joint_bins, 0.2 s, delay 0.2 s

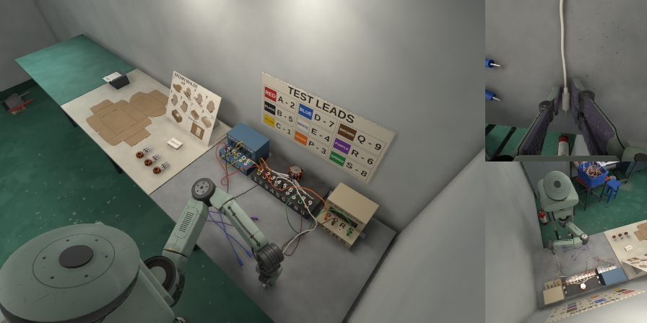R joints -28 100 79 128 -105 -93 70, 518 -224 19, 0 0 -100, 16 -99 0, 16. Torso joints 601. Base. Camera 262 -396 1122, 44 46 -77, 69 -73 -4

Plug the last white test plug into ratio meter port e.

128 128 128 128 128 128 128 0 128 128 128 128
